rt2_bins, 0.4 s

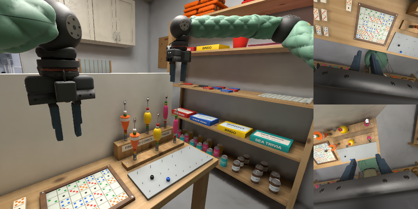R 695 -38 351, 0 0 -100, 6 -100 0, 55. L 568 410 257, 0 0 -100, 5 -100 0, 24. Camera 215 438 401, 77 -58 -25, -60 -80 3

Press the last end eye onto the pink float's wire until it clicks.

0 127 130 133 128 128 127 128 128 128 128 128 128 128 199
